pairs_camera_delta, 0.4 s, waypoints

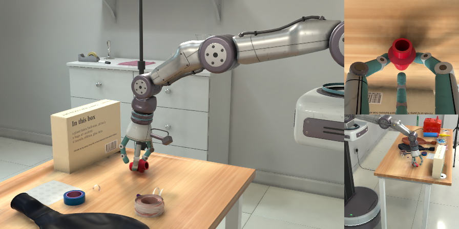R -105 136 1174, -17 93 32, -81 5 -58, 36, tips 0 -24 123, 22 13 123, -22 13 123. Camera 439, 1 -97 -24

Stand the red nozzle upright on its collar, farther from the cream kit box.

position x=+0 y=+0 z=+0 rotation rx=+0.2 ry=+0.1 rz=-0.1 grip=-23 thumb thumb_x=+0 thumb_y=+9 thumb_z=-3 index index_x=-10 index_y=-6 index_z=-4 middle middle_x=+10 middle_y=-6 middle_z=-3
